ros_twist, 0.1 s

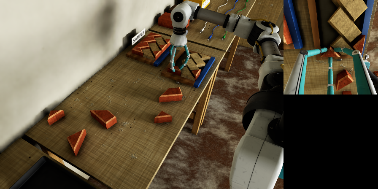R 540 -470 50, -4 1 -100, -90 44 4, 29, tips 0 -21 201, 17 9 200, -20 10 201. Base. Camera 110 427 774, 43 -59 -69, -81 -59 0

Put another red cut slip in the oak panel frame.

twist: {linear: {x: 0.000, y: 0.000, z: 0.000}, angular: {x: 0.00, y: 0.00, z: 0.00}}
gripper: {position: 0.014}
thumb: {thumb_x: 0.000, thumb_y: -0.022, thumb_z: 0.011}
index: {index_x: 0.047, index_y: 0.030, index_z: 0.007}
middle: {middle_x: -0.070, middle_y: 0.065, middle_z: 0.033}
cmd_vel: {linear: {x: 0.000, y: 0.000}, angular: {z: 0.00}}
